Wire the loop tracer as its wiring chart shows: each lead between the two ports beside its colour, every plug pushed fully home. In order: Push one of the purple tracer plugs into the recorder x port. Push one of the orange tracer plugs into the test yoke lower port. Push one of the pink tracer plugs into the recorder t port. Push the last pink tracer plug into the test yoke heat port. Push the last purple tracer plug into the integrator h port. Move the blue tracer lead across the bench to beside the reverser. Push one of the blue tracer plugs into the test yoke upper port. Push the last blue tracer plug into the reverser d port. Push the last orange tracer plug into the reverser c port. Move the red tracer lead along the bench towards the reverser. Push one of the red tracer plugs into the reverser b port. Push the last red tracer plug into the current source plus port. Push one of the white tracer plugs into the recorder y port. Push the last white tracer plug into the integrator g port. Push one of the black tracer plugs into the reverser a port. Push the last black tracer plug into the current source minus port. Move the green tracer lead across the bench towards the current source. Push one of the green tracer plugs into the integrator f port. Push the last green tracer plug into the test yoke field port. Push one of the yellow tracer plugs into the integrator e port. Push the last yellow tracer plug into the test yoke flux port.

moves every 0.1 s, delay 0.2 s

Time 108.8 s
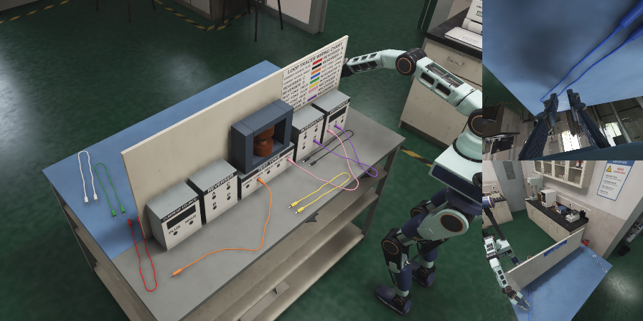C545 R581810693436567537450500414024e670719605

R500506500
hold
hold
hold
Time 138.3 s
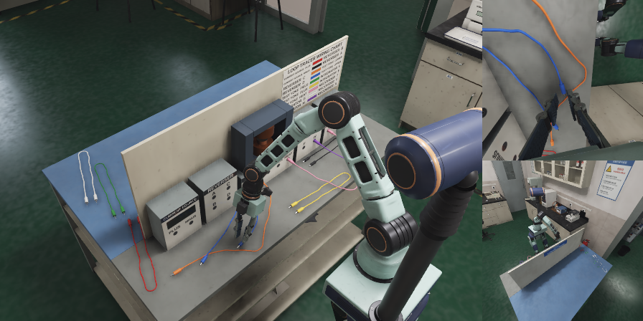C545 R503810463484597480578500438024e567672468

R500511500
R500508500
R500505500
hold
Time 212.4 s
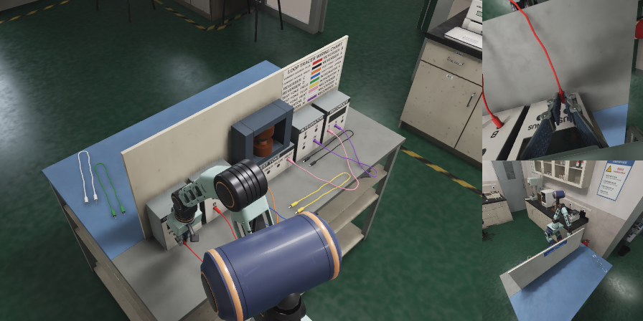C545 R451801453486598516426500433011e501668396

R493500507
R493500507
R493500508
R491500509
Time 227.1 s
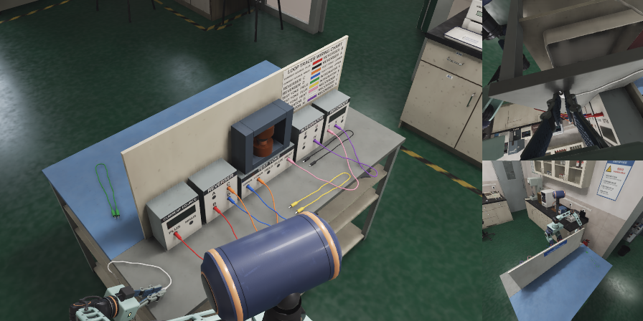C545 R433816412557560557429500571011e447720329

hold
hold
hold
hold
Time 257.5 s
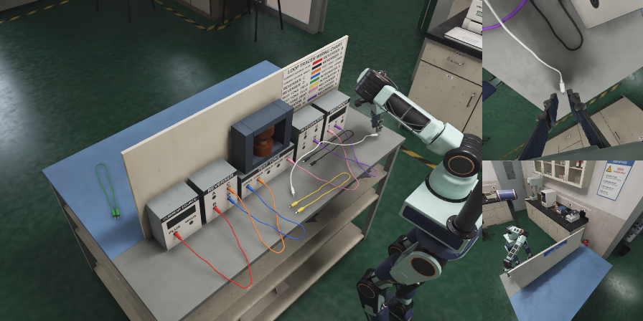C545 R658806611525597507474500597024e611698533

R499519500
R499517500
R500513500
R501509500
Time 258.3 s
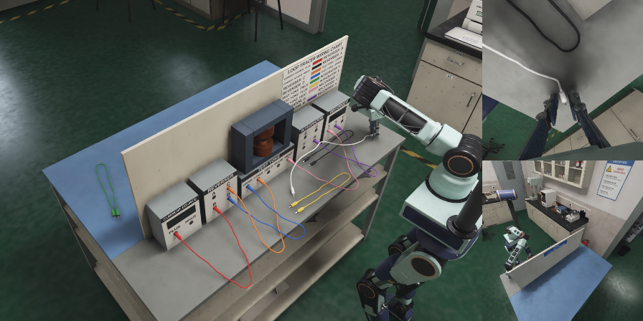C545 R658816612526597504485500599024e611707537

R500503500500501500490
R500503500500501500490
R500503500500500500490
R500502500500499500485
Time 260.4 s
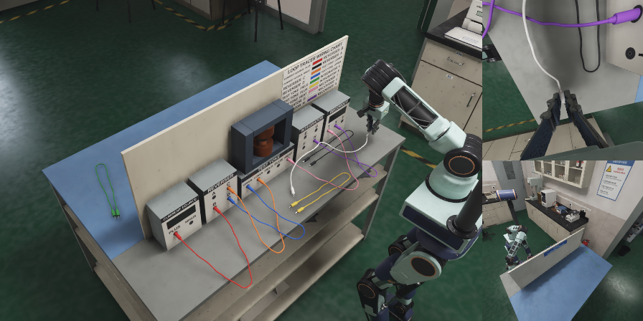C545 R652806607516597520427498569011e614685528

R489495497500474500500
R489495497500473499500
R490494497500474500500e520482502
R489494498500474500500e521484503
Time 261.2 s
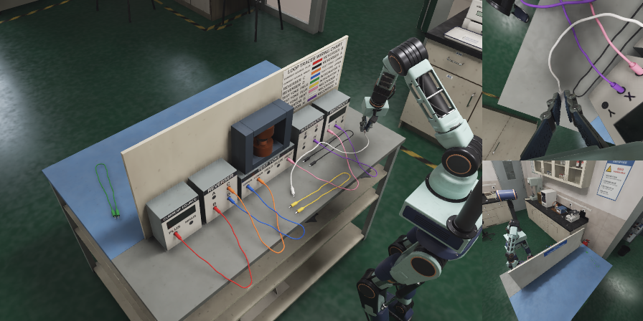C545 R642801605498596526400499496011e632667530

R488495500501474500500
R489496500500475501500
R487498503500478501500
R486500506501482501500
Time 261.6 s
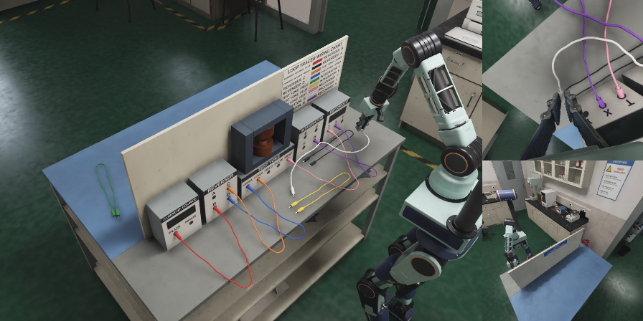C545 R637799604489596524409500458011e641663532

R485503509501489500500
R487505511500494500500
R492504508
hold
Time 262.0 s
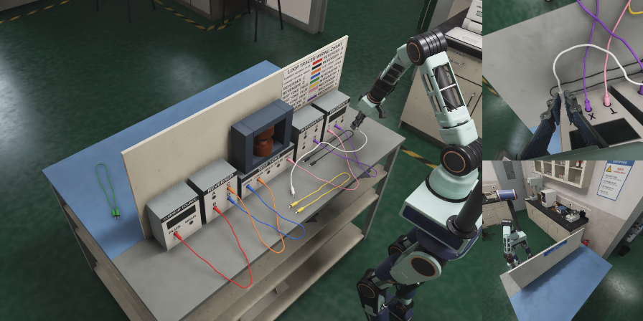C545 R631799606482596521424500435011e645664536

hold
hold
R499500501
R496500504
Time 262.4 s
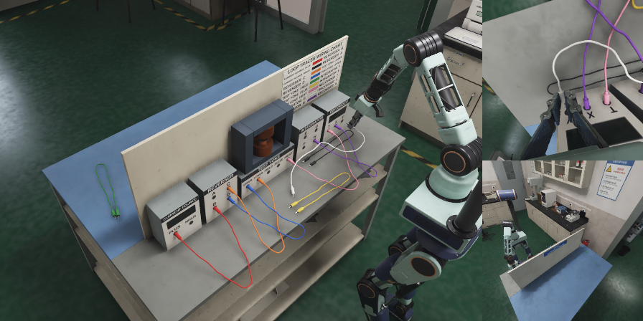C545 R629800608481596520425499433011e644666537

R493501507
R492501508
R493501507e491506501
R493500508501500500500
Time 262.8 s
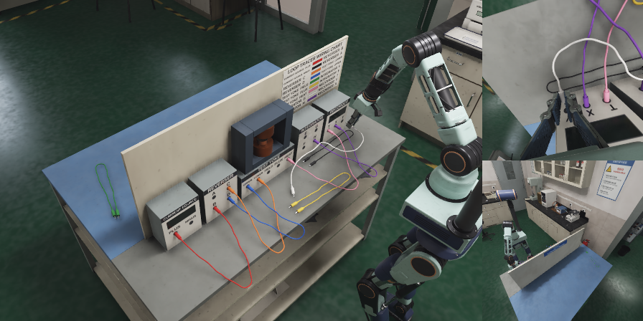C545 R628800610481596520425500434011e643667538

R493500508
R493500508
R492500509
R490500511
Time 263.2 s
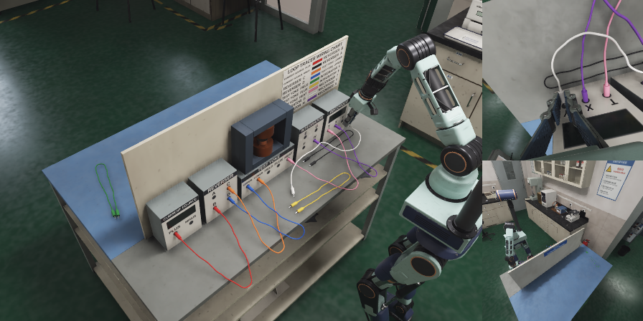C545 R625801613482596521425500433011e639670538

R491500509
R491501510
R490501511
hold
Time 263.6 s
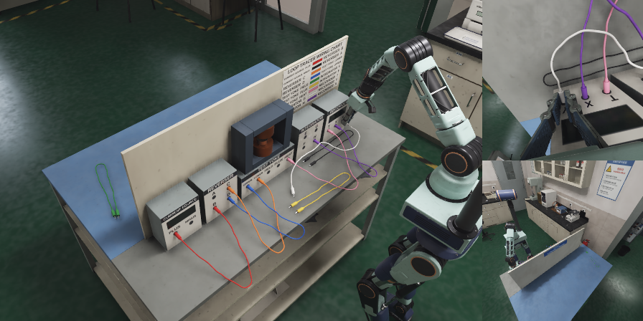C545 R623800615482596520425500434011e638672539

R492501509
R495501505
R498501502
R500501500
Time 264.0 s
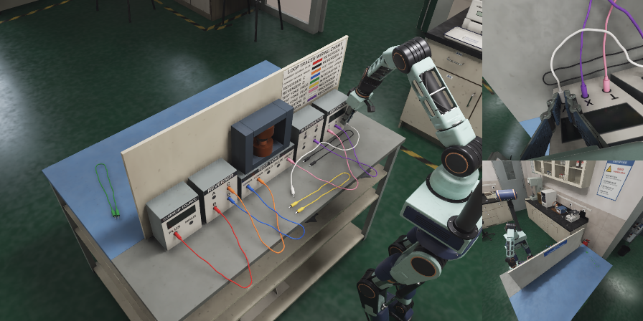C545 R623800616483597519425500433011e637672539

R501501499
hold
hold
hold
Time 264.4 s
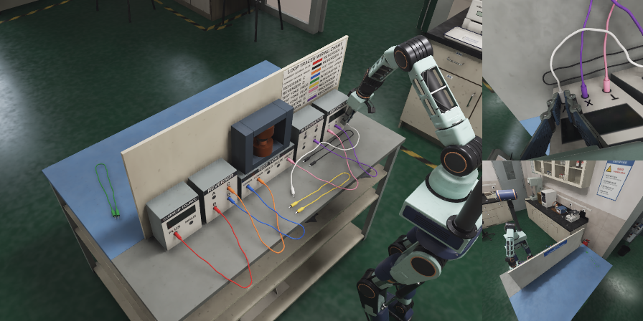C545 R623800615481596521425500433011e638671539

hold
hold
hold
hold
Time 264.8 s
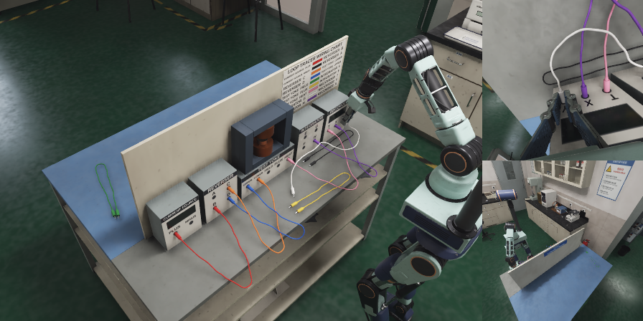C545 R623800615481596521425500433011e639671539

hold
hold
hold
hold
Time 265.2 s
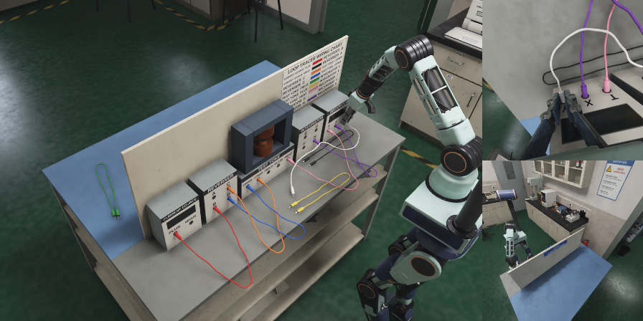C545 R623800615481596521425500433011e639671539

hold
hold
hold
hold
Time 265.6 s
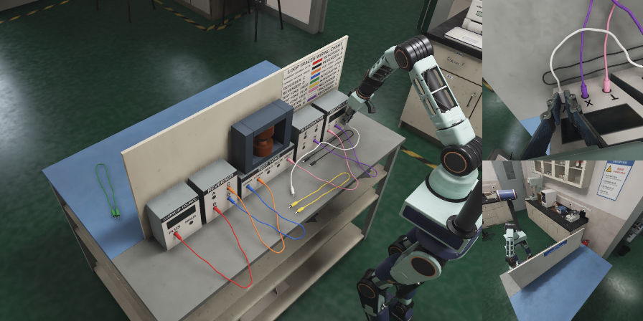C545 R623800615481596521425500433011e639671539

hold
hold
hold
hold
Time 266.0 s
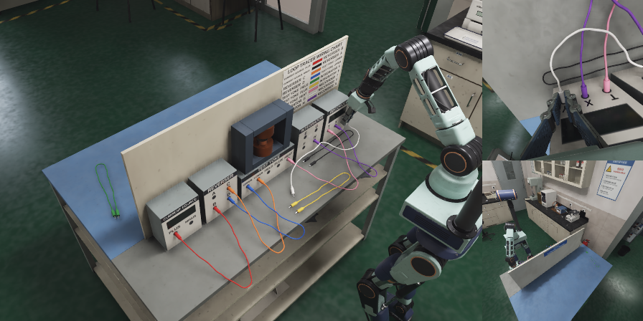C545 R623800615481596521425500433011e639671539

hold
hold
hold
hold
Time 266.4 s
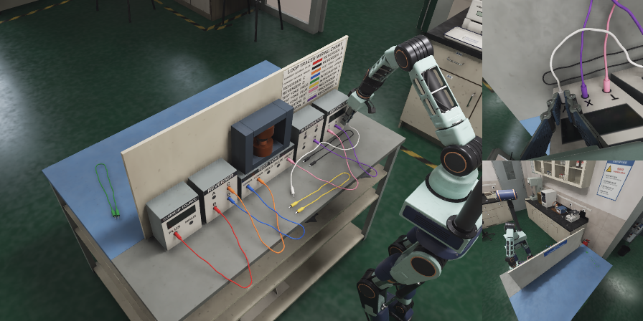C545 R623800615481596521425500433011e639671539

hold
hold
hold
hold
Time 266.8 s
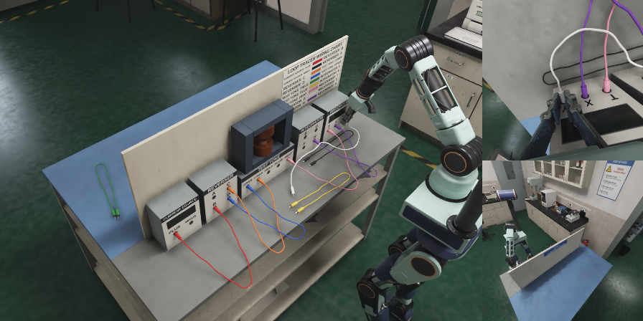C545 R623800615481596521425500433011e639671539

hold
hold
hold
hold
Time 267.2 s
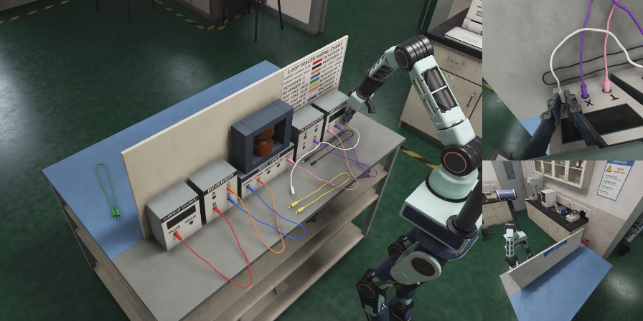C545 R623800615481596521425500433011e639671539

hold
hold
hold
hold
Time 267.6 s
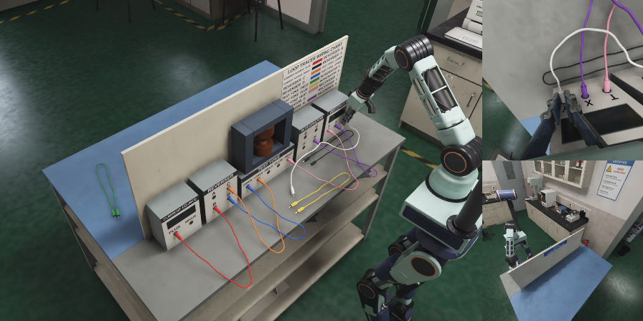C545 R623800615481596521425500433011e639671539

hold
hold
hold
hold
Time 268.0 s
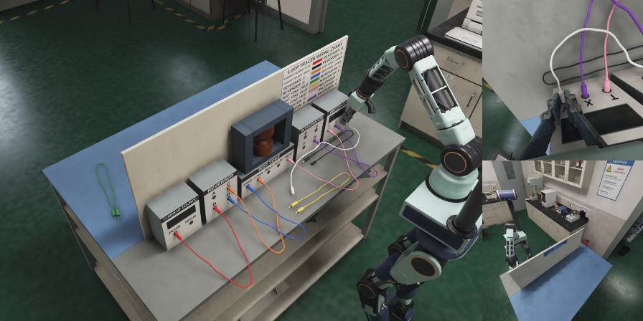C545 R623800615481596521425500433011e639671539

hold
hold
hold
hold
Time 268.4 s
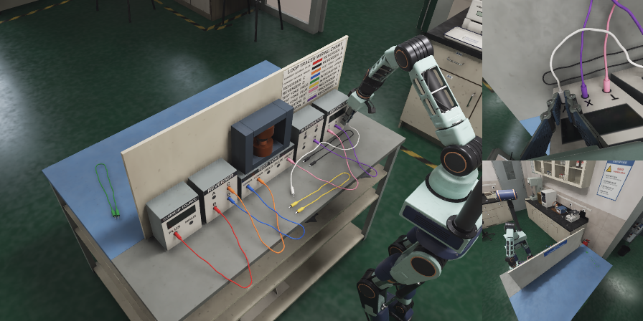C545 R623800615481596521425500433011e639671539

hold
hold
hold
hold
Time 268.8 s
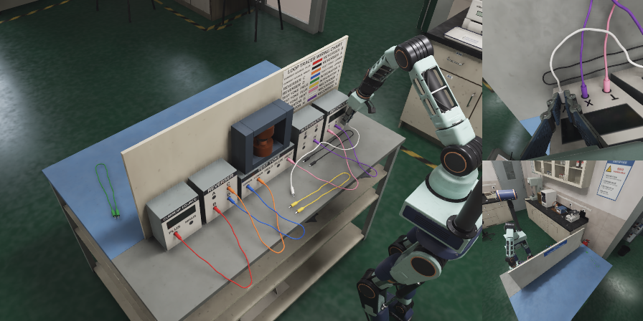C545 R623800615481596521425500433011e639671539

hold
hold
hold
hold
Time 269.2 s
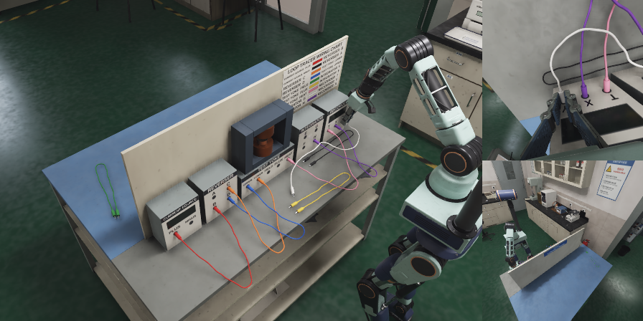C545 R623800615481596521425500433011e639671539

R501500499499500500514
R501500499499500500513
hold
R500500500
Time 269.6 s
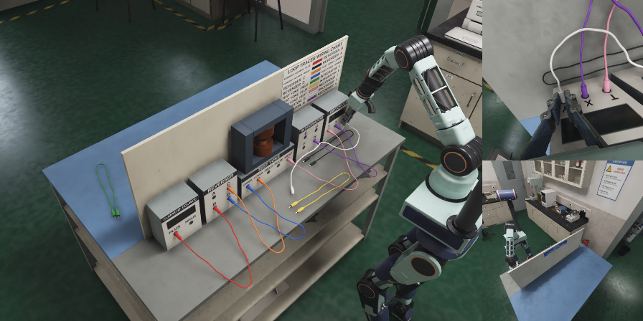C545 R623800615481596521425500433014e639671539

R500498499
R501488496500499500500
R501478492500497500500
R496478481500490499500
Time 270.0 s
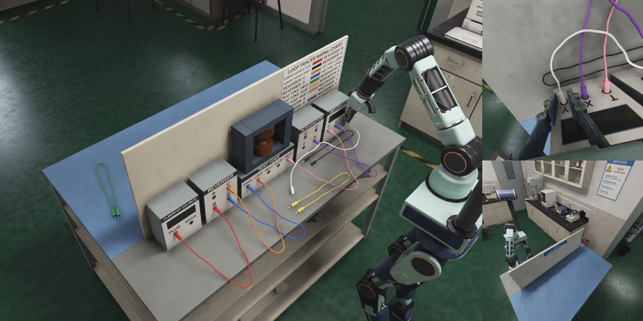C545 R623800615481596520425499433024e639671539

R490485471500482499500
R484494466499477499500
R482499465499475498500
R479503465499474498500e498495492
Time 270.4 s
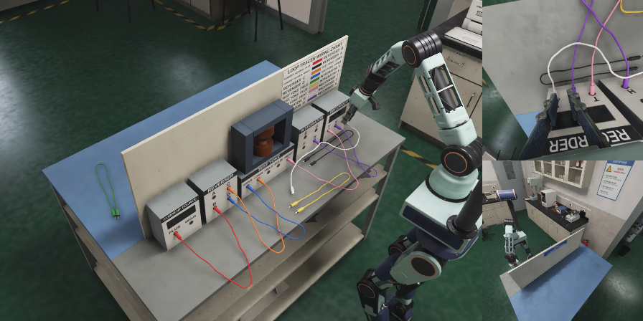C545 R621792607479596518436500423024e642663533

R477503466499474498500
R477503469499475498500
R476503470499474499500
R474503471499474499500
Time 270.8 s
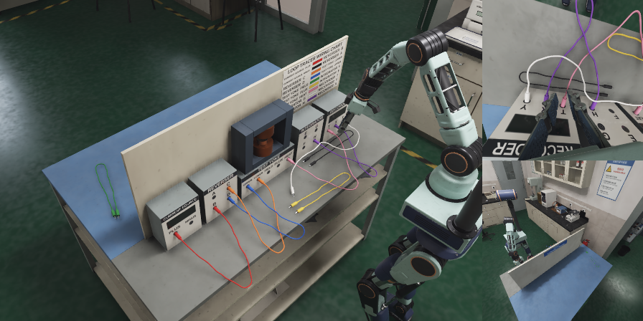C545 R613793592477597508469501405024e642660529

R473502471500474498500
R473502471500475498500
R474503471500475498500
R475503471500475499500e487503492
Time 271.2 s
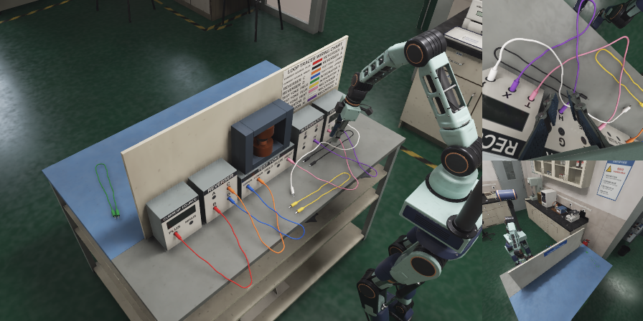C545 R601794579478598499508501400024e640660527

R474503469500475499500e487503491
R473503468501474499500
R474503470501474499500
R474503471501475499500
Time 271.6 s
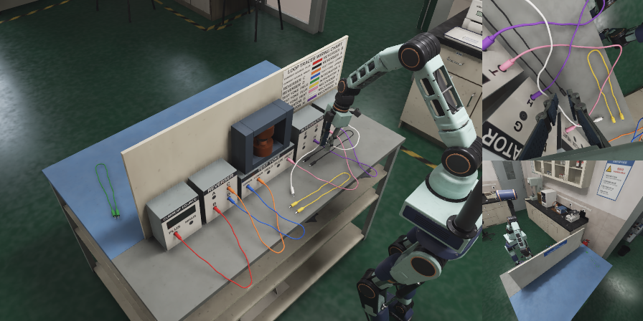C545 R590795567482598492545500411024e635661523

R474503471501475499500
R474503470501475499500
R474503469502475499500
R474504469502475499500
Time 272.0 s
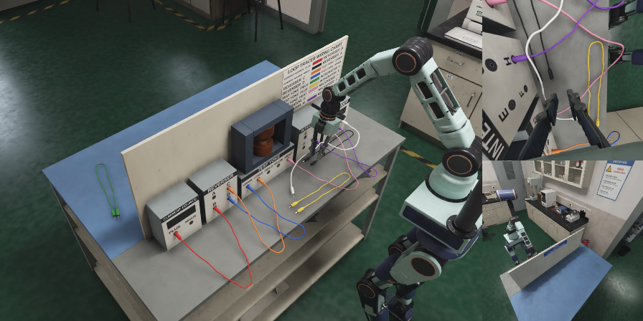C545 R579796554488599488576501434024e629663520

R474504470501475500500e483508488
R474504472501476500500e483509489
R475503473501477500500
R477504476501479500500
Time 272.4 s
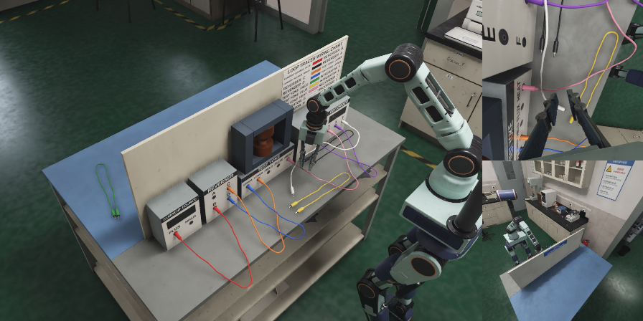C545 R567798540495599487595501468024e622666515

R480506480501482500500
R485511486501487500500
R490513491500492500500
R495509496500496500500
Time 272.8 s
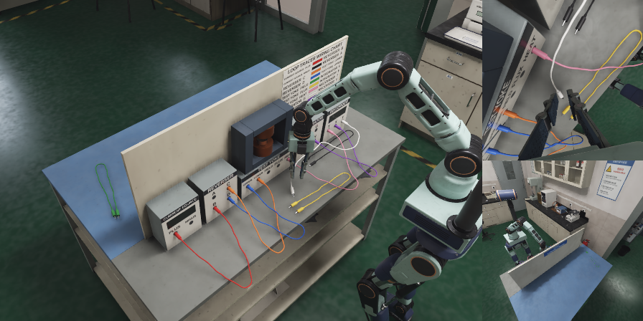C545 R557800530500599487600500499024e616670512

R499503499
hold
hold
R499506496503498501500
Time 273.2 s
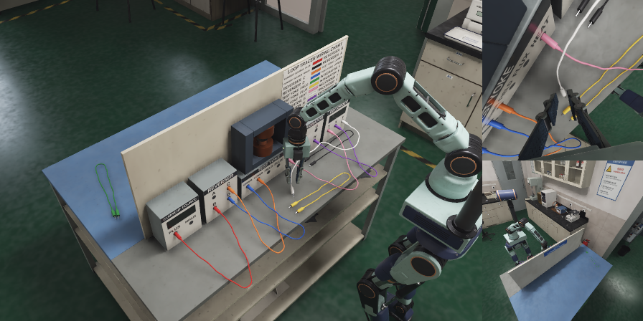C545 R555804528501599488600500507024e613674512

R499513493507496501500
R500518491508495501500
R500520494507496501500
R500519497505498500500
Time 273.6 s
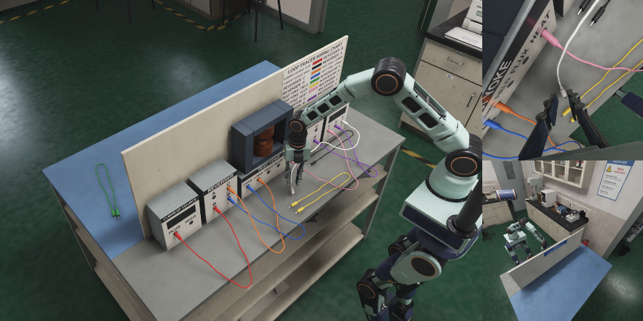C545 R554806526500600493599500510024e611674509

R500517499
R500513499
R499509500
R500505500
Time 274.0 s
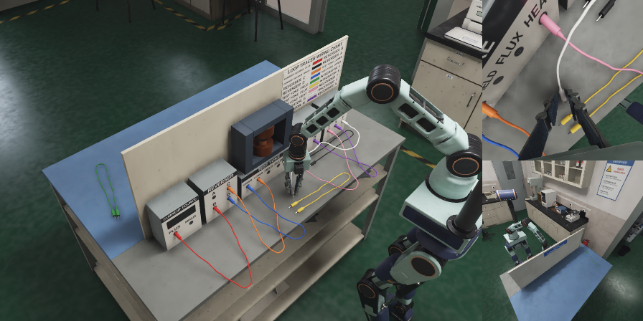C545 R554814524501600500599499514024e607677505

R500502500
R500502500
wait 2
R500502500500500500490
R500502500500500500490
R500502500500500500490
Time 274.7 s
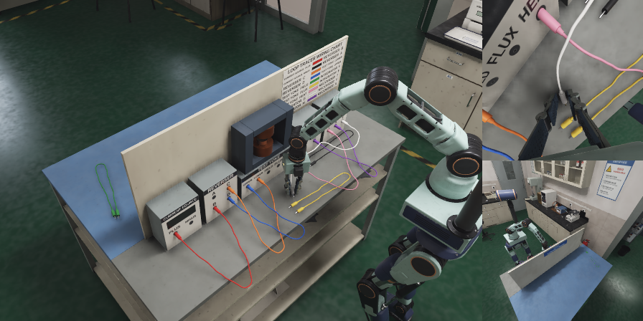C545 R554816524500600500599500514024e606679505

R500502500500500500482
hold
hold
hold
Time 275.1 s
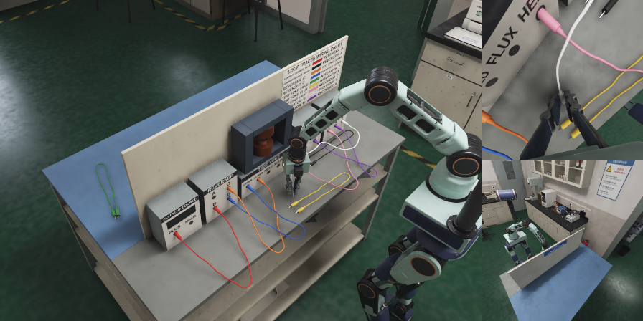C545 R554817524500600500599500514012e606679505

hold
R500495500500501500500
R501484500500502500500
R502470499500506500500e512481492
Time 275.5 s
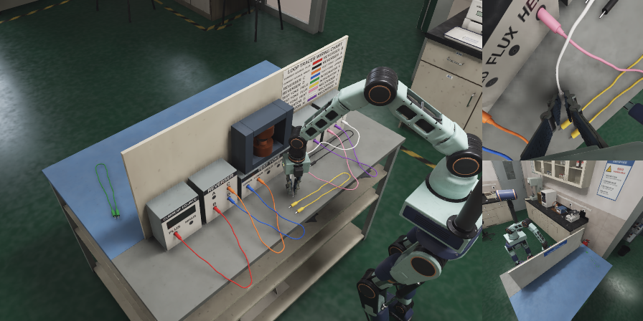C545 R554817524500600500599500514011e606679505

R504461499499513500500e515475488
R505458500499518500500
R506458501500520500500
R508459501500522499500
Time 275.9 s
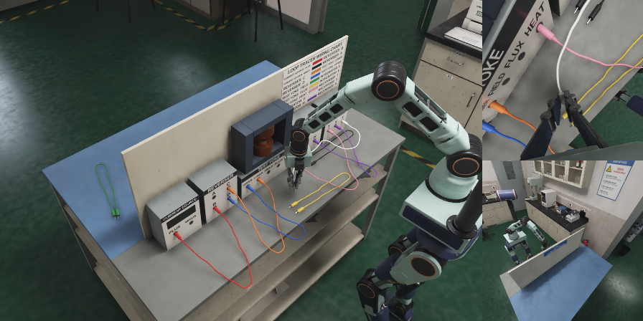C545 R555805524500600500600500503011e611671502

R508460500500523499500
R510460501500523499500
R512460502500523499500
R513461503499523499500
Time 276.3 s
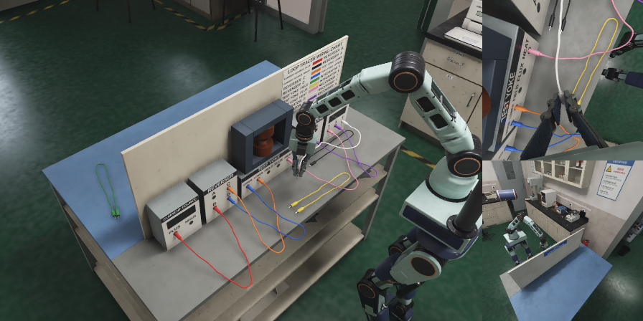C545 R558787524499600500596501471011e620660496

R515461504499523499500
R519462505500523499500
R521463505500522499500
R523464507500522499500
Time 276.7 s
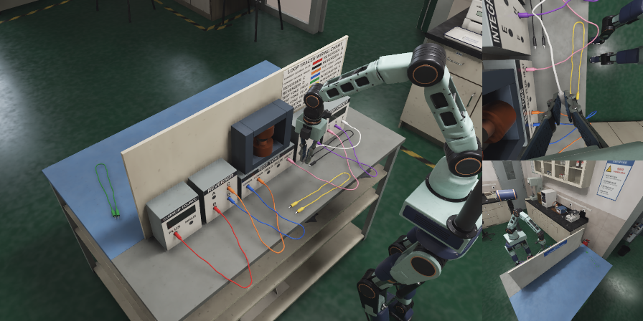C545 R564770526499600500580500440011e630652492

R525467509500522499500e525488492
R527469511500523498500
R529472512500523498500
R529478515500523498500
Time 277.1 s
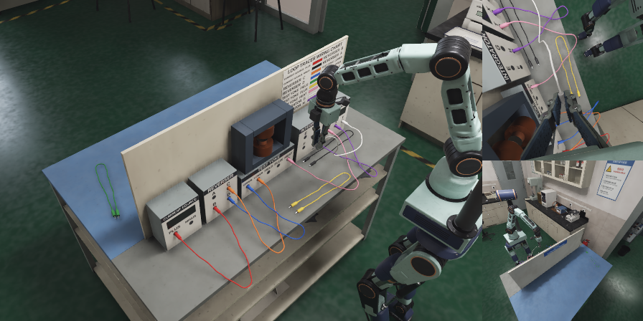C545 R574754529499600500555501416011e642645489

R529483517500523498500
R529489518501524497500
R528495519500524497500
R526501521500524499500
